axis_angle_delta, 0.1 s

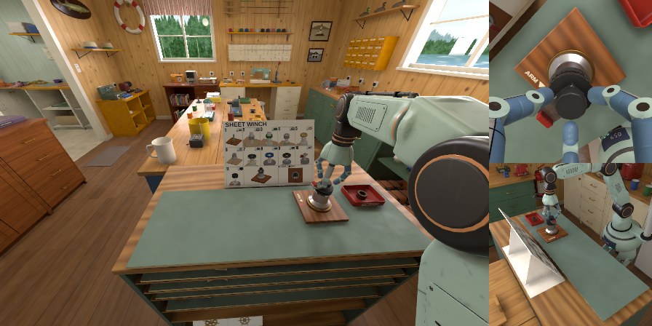R 501 -104 146, 1 0 -100, -94 -35 -1, 42, tips 0 -29 146, 25 15 147, -25 14 147. Base. Head -2 34. Camera 70 207 523, 82 -3 -57, -4 -100 0

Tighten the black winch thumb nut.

position: 0.0 0.0 0.0; rotation: -0.01 0.00 1.00 27.5; gripper: 4.1; thumb: 0.0 0.1 0.0; index: 0.0 0.0 0.0; middle: 0.0 0.0 0.0
base: 0.0 0.0 0.0
